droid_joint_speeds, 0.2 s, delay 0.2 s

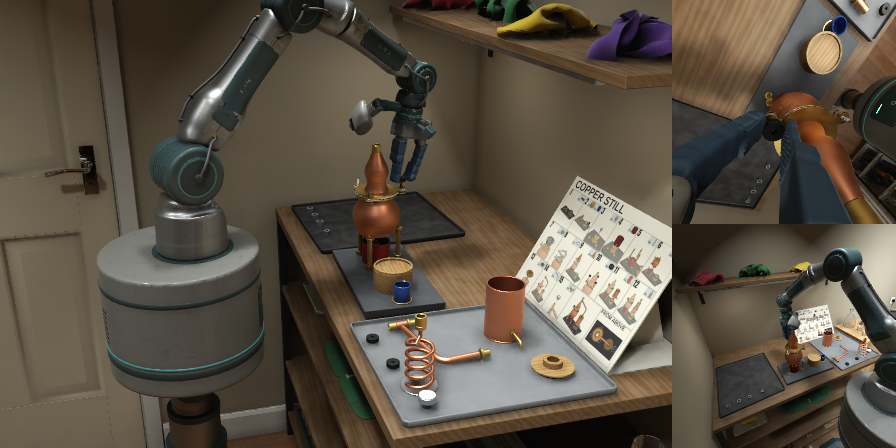R joints -17 34 91 2 66 -86, 551 170 241, -19 -3 -98, -96 -21 19, 24. Torso joints 272. Base. Camera -52 -1567 825, 23 90 -36, 97 -26 -2

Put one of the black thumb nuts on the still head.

[0.00, 0.03, 0.01, 0.00, -0.03, 0.00, 0.83, 0.000, 0.000, 0.000, 0.00]
